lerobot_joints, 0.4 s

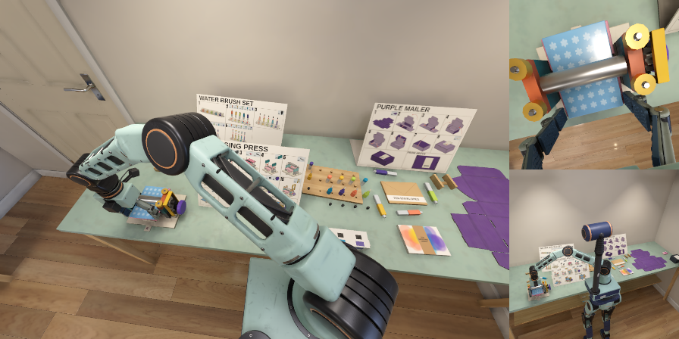R joints -55 65 30 65 -33 57 87, 242 598 83, 1 0 -100, 1 -100 0, 106. Torso joints 427. Base. Head 6 53. Camera -6 143 755, 60 6 -80, 11 -99 0
{"j1.pos": -55.5, "j2.pos": 65.0, "j3.pos": 29.5, "j4.pos": 65.2, "j5.pos": -32.5, "j6.pos": 57.4, "j7.pos": 87.5, "grip.pos": 77, "t1.pos": 427.4, "forward.pos": 0.0, "left.pos": 0.0, "turn_left.pos": 0.0, "pan.pos": 6.1, "tilt.pos": 53.1}

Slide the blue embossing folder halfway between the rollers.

{"j1.pos": -55.3, "j2.pos": 64.0, "j3.pos": 29.7, "j4.pos": 65.7, "j5.pos": -32.2, "j6.pos": 57.9, "j7.pos": 87.5, "grip.pos": 80, "t1.pos": 427.4, "forward.pos": 0.0, "left.pos": -0.3, "turn_left.pos": 0.0, "pan.pos": 6.0, "tilt.pos": 53.1}
